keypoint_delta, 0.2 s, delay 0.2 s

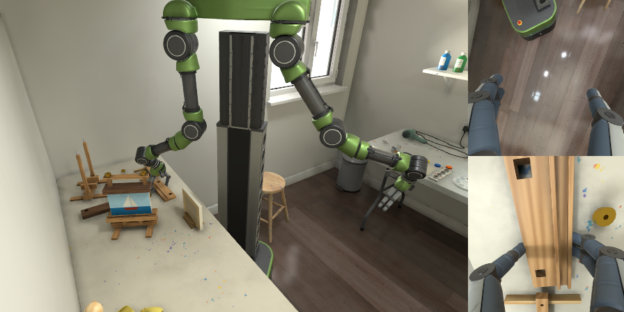R -413 938 1371, 0 100 0, -79 0 -61, 64, tips 0 -39 145, 12 43 146, -12 43 146. L 708 783 1045, -29 95 10, 69 13 71, 126, tips 0 75 145, 12 -74 147, -12 -74 147. Base. Camera 955, 1 47 88, 100 -1 0

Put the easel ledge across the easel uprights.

R500442508477503485491495519t500522495i500479497m500479497 L500500500 B500500500
